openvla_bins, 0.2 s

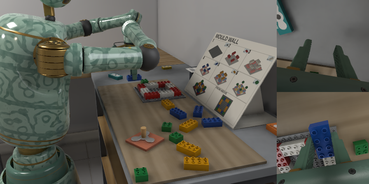R -22 -74 1310, 3 94 34, -25 -32 91, 30. L -16 -190 1550, 4 94 33, 97 -11 20, 41. Base. Camera 459, -3 -94 -34

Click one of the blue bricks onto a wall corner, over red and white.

152 131 135 129 130 129 3 128 128 128 128 128 128 96 128 128 128
